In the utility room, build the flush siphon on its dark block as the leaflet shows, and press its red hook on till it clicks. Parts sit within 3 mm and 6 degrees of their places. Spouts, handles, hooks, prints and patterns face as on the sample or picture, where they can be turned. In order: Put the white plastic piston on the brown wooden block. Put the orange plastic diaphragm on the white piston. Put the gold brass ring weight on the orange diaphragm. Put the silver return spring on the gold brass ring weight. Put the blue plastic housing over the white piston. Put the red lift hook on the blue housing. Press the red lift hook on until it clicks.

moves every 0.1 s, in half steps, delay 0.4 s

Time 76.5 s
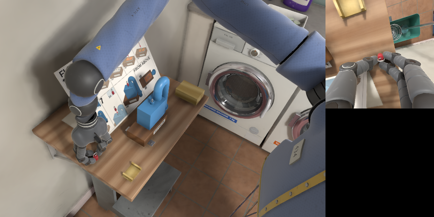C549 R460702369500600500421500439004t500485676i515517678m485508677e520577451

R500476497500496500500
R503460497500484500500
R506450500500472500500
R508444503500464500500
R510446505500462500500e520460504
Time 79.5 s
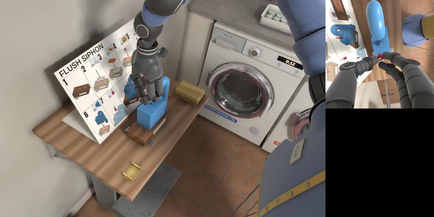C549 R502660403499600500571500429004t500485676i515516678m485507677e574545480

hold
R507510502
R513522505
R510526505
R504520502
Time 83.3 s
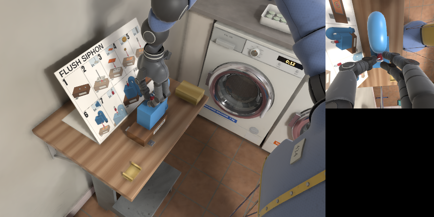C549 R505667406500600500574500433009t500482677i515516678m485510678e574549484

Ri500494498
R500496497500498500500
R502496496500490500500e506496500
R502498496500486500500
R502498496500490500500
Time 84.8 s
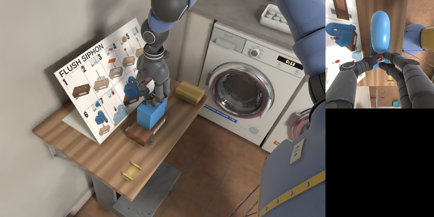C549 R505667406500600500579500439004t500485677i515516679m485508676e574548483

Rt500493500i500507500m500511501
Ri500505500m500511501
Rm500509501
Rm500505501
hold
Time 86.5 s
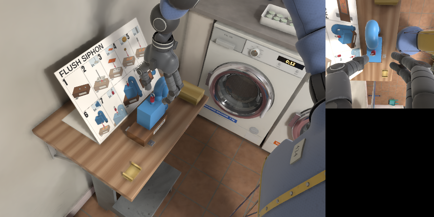C549 R514655403499600500583500444059t500459677i515540678m485540678e582542483

R503506497
R503514497
R503516497
R503514497
R503512497
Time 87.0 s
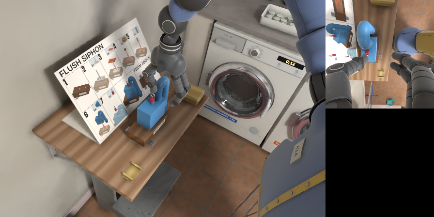C549 R516656401500600500583500445059t500459677i515541678m485540678e583542483

R504514496
R504518496
R504518496
R506518497
R503508497
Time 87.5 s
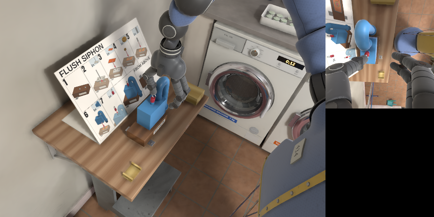C549 R516660401499600500583501445061t500457676i515541678m485540678e581544484

R503504497
hold
hold
R502498496e501500499
R499496493
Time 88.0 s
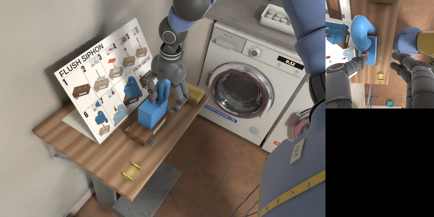C549 R516663401499600500584501445060t500458676i515541678m485540678e580546484

R496490490
R496484490
R498478491
R497474494
R497472497
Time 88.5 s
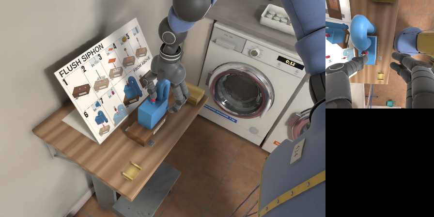C549 R516662400500600500584500445060t500458677i515541678m485540678e579545483

R497474497
R500482497
R500492497
hold
hold
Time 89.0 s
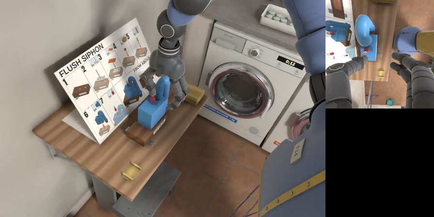C549 R515656399500600500583500445060t500458677i515541678m485540678e581542482

R493498504t500504500i500496500m500496500
R484498512t500512500i500488500m500488500e504502502
R478498515t500512500i500488500m500488500
R478498515500502500500t500512500i500488500m500488500
R478498515t500502500i500498500m500498500
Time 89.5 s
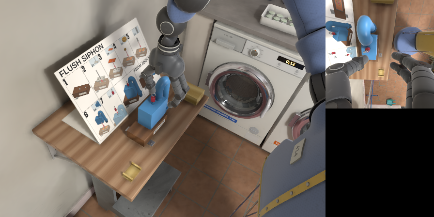C549 R514656400500600500583500445059t500459677i515540678m485540678e581542482

R481500515t500505499i500496499m500496499
R484506512t500501500i500499500m500499500
R488512508t500504499i500497499m500497499
R493516504t500502500i500498500m500498500
R497518500i500499500m500499500
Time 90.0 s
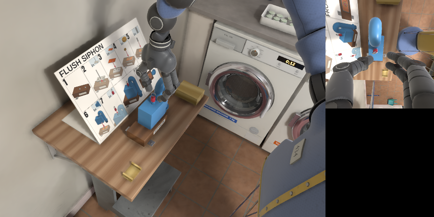C549 R508656405500600499583499444034t500471677i515528678m485527678e580543482

R500520497t500504499i500497499m500497499
R502520496t500499500i500501500m500501500
R503520497t500502500i500498500m500498500
R501520499t500499501m500499501e494510503
R501520499t500501500i500499500m500500501
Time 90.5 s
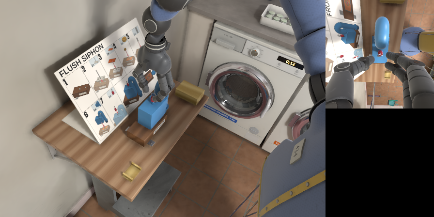C549 R506661406500600500583500444027t500475676i515525678m485525677e578546483

R502516496t500499501i500499501m500499501
R502510496
Rm500499500
hold
Rt500505500i500495500m500495500
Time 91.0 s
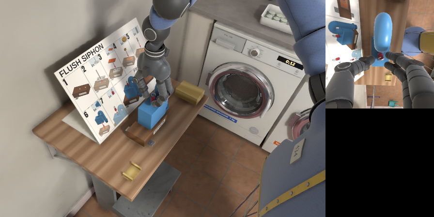C549 R506667406500600500583500444025t500476676i515524678m485524678e576548484

Rt500506500i500494500m500494500
Rt500506500i500494500
Rt500506500i500494500m500494500
Rt500506500i500494500m500494500
Rt500506500i500497500m500494500
Rt500501499i500499499m500494499
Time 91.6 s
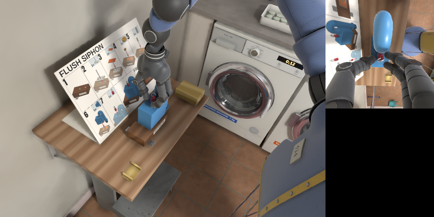C549 R506667406500600500583500444017t500480677i515519679m485519678e575549484

Rt500500499m500494500
Rt500504498i500495498m500499499
Rt500508498i500493498m500498499
hold
Ri500493498
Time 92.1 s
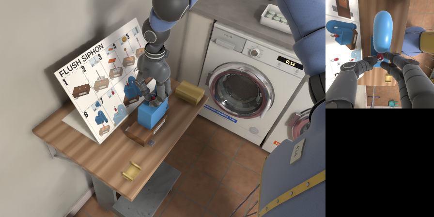C549 R506667406500600500583500444007t500484677i515517679m485511678e575549484

R503498497500504500500t500505498
R500498497500514500500
R499498499503526500500i500492497
R499498499503534500500
R499496499500536500500
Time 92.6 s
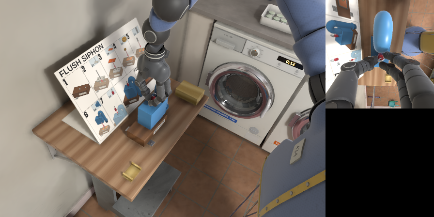C549 R506667406500600500583500444003t500487677i515517679m485508677e575549484

R499496499500532500500e505504506
R500498500500524500500
R500498497500514500500
hold
R500496497
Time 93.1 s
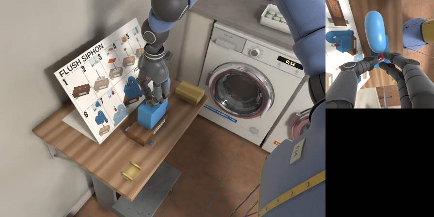C549 R505667407500600500565500424003t500487677i515517679m485508677e575549484

hold
hold
hold
Rt500502499i500496499
Rt500501500i500499500
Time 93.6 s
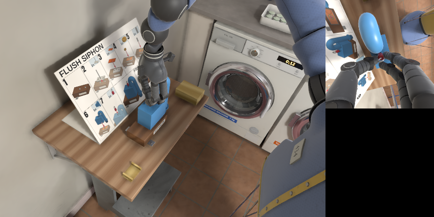C549 R505667407500600500558500419003t500487677i515517679m485508677e575550484

Rt500499500i500502500m500502500
Rt500497500i500503500m500503500
Rt500496499i500504499m500505500
Rt500492499i500507499m500511500
Rt500492500i500505499m500512501
Ri500502500
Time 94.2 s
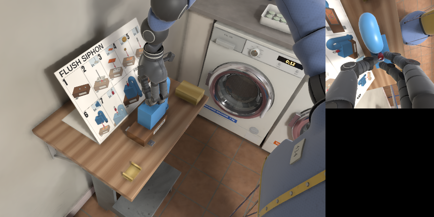C549 R505667407500600500558500419007t500485677i515519679m485509677e575550484

hold
Ri500499500
hold
hold
R501472499500494500500t500492500i500507500m500509500
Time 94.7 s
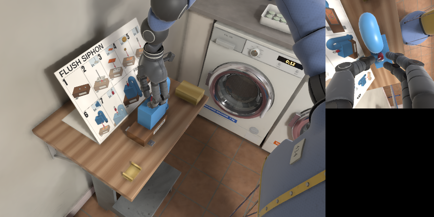C549 R505667407500600500558500419024t500476677i515524678m485522678e575550484

R503448497500486500500t500483500i500516500m500517500
R509440492501476501500t500483500i500516500m500517500e526472495
R518448487500470500500e526472495
R536468480500468500500
R551488475500468500500
R548500475501474499500
R535500482501482499500
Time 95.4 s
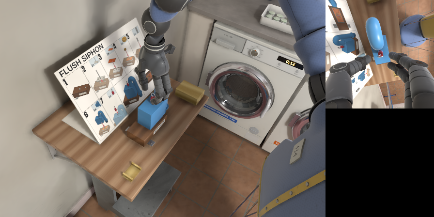C549 R506658406499600500569500427055t500460677i515538679m485538678e580544483

R517498489
R506498495499498499500
R502498496
hold
hold
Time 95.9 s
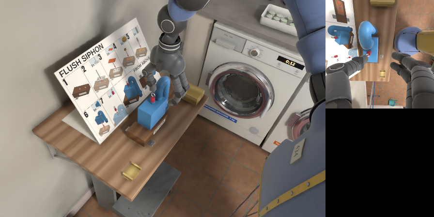C549 R517656402500600501583501445060t500458677i515540678m485541678e583542483

hold
hold
R502496496
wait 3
R501506499
R501514499e500508506
R503514497
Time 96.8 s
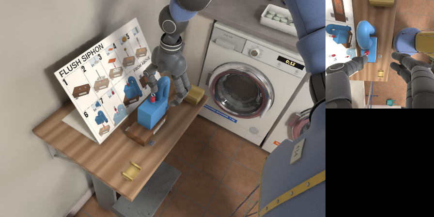C549 R517656401500600500583500445060t500458677i515540678m485541678e583542483

R502510496
hold
R503502497
Rt500501500
hold
R503502497
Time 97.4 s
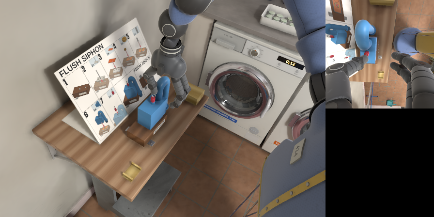C549 R516658401500600500583500445060t500457677i515540678m485541678e582543483

R503508497
R504512496
hold
hold
hold
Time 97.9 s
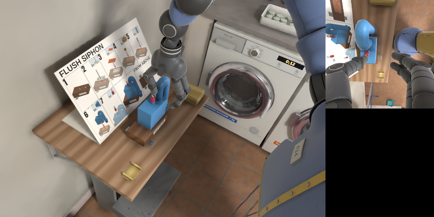C549 R517658401499600500583501445060t500458676i515540678m485541678e582543483

R503514497t500502501
R504520496t500503501
hold
hold
hold
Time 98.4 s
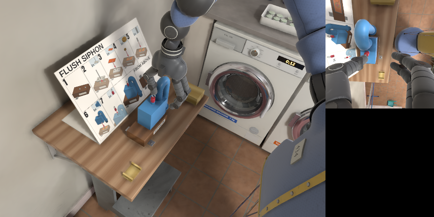C549 R517659401498600501583502445061t500457676i515540678m485541678e581543483

R506524497t500504501
R506528497
R507528496t500504501
hold
Rt500505501
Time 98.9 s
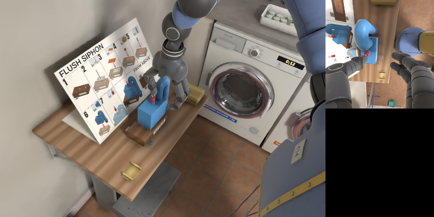C549 R516659401496600502583504444061t500457676i515540678m485541678e581543483

hold
R507524496
R506510497
R503494497t500506502
R503472497t500506501e517494504
R503450497
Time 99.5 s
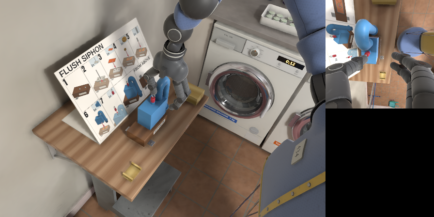C549 R516660401495600503583506444061t500457676i515540678m485541678e581543483

R502422496t500499500
R502412496t500497499e537466493
R500424497t500496499e539454483
R502450496e533454480
R500474497e520472487
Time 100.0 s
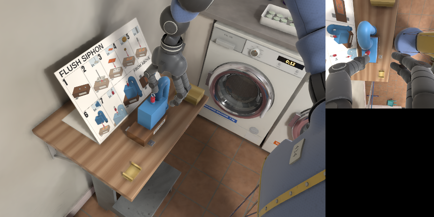C549 R517652402499600500583501445056t500462678i515540678m485541678e586539482

hold
hold
hold
hold
hold
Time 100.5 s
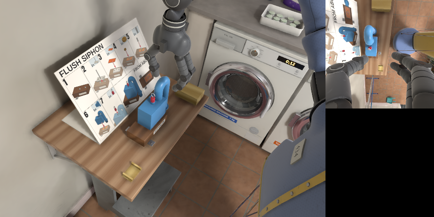C549 R517638401500600500583500445060t500458677i515540678m485541678e592530478

R493496498t500509500i500491500m500491500
R484498504t500512500i500487500m500488500
R480500508500502500500t500512500i500487500m500488500
R480500508t500508500i500493500
R479498506501502501500t500504499i500497499m500497499
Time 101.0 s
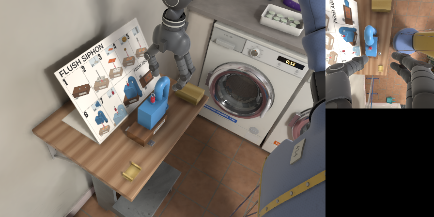C549 R517638402500600500583500445060t500458677i515540678m485540678e592530478

R480498505501502501500t500503500i500496500m500497500
R480496505500504500500i500498500m500499500
R481498506t500504499i500496499m500497499
R484504506t500501500i500499500m500499500e494502500
R487508504t500503499i500497499m500497499
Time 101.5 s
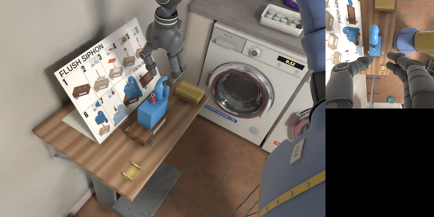C549 R511638404500600500583500444033t500472676i515527678m485528678e589531477

R494512500t500501501i500499501m500498501
R500516497t500501500i500499500m500499500
R502516496t500504499i500497499m500498500
R502516496t500499500i500500499m500499500
R500516497t500499500i500501500
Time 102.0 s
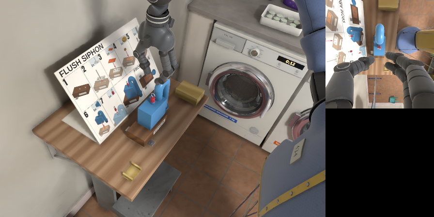C549 R506640406501600500582499442026t500475676i515523678m485525677e587531477

R501516499t500498501i500501501
R503516497
R503516497
R502516496
R500516497
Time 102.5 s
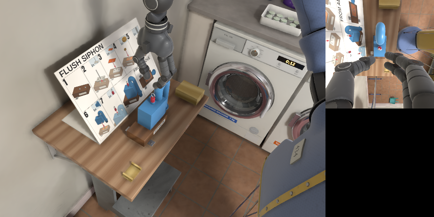C549 R506645406500600500582500442024t500476676i515523677m485523678e585534478

R500516497
R503516497
R503516497e497508506
R502516496
R502516496
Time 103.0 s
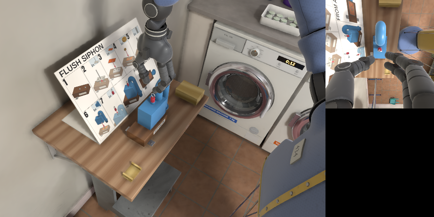C549 R506650406500600500582500442025t500475677i515523678m485523678e583536479

R503518497
R501516499
R500514497
R500516497
R502516496
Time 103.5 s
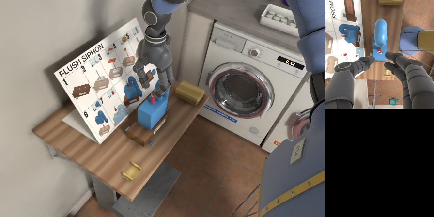C549 R506655406500600500582500442025t500475677i515523678m485523678e581538480

R503516497
R501516499
R501516499
R502516496e496508501
R502516496
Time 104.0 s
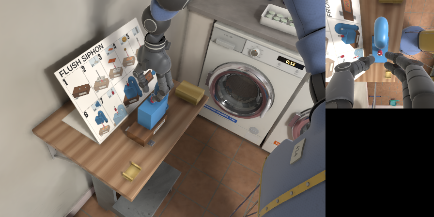C549 R506660406500600500582500442025t500475677i515523678m485523678e579541480

R502516496
R503516497
R501514499
hold
hold
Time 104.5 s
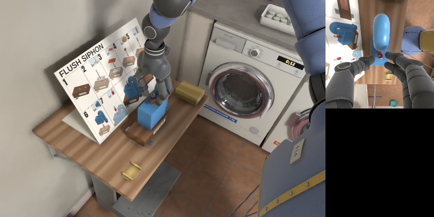C549 R506665406500600500582500442025t500475677i515523678m485523678e577543481

Rt500504500i500495500m500496500
Rt500505500
Rt500505500i500495500m500496500
Rt500505500i500495500m500496500
Rt500505500i500495500m500496500
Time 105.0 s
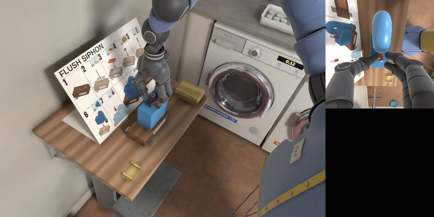C549 R506668406500600500582500442025t500476677i515523678m485523678e576544481

Rt500505500i500495500m500496500
Rt500505500i500499500m500496500
Rt500500499m500496500
Rt500499499i500500499m500496500
Rm500495500
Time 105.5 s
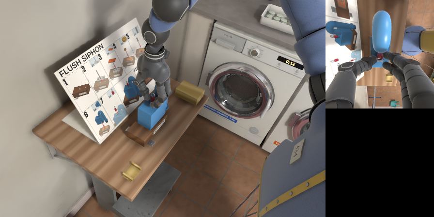C549 R506667406500600500582500442011t500483677i515516679m485517678e576544481

Rm500495500
Rm500495500
Rt500501500i500498500m500500499
Rt500504499i500496499m500499499
Rt500507498i500494498m500498498
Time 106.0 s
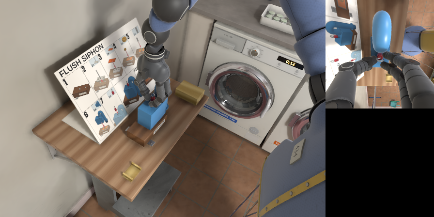C549 R506668406500600500582500442008t500483676i515517678m485511678e576544481

Rt500507497i500493497m500497498
Rm500496499
Rt500506498i500492498
R502498496501498501500
R502498496501486501500i500492497
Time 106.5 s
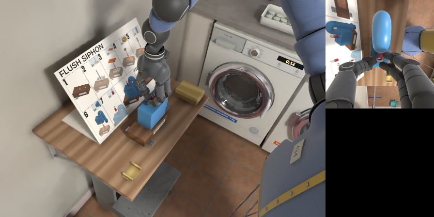C549 R506668406500600500582500442004t500485676i515516678m485508677e576544481

R503498497500476500500m500499500
R503498497500480500500
hold
hold
Rt500505498i500494498
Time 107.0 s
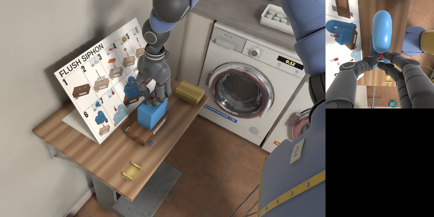C549 R506668406500600500585500448002t500485676i515516678m485505676e576544481

Rt500502499i500498499
Rt500499500i500501500m500501500
Rt500498500i500502500m500503500
Rt500496500i500503500m500504500
Rt500496500i500504500m500505500
Rt500491500i500507500m500515501
Rt500494500i500504500m500514502
Rm500512502
